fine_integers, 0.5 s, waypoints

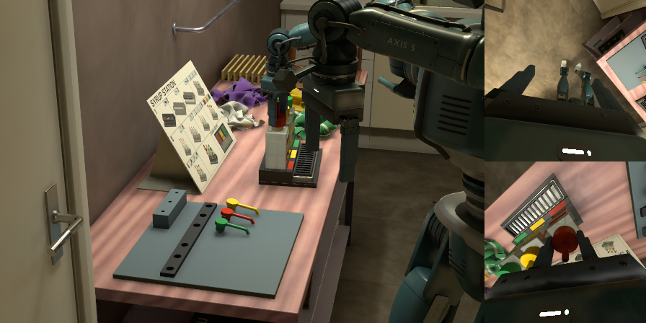R 174 -663 177, 1 0 -100, 77 64 0, 44. L 436 202 438, 0 0 -100, 0 -100 0, 110. Base. Camera 909 1178 884, -30 -87 -39, -95 33 0
17400,-66273,17730,13360,28384,36,4373,43641,20197,43806,31411,7,2,11000,0,0,0

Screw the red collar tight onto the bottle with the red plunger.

17389,-66280,17718,17507,26027,32,3565,43639,20191,43807,31412,7,2,11000,3,4,2
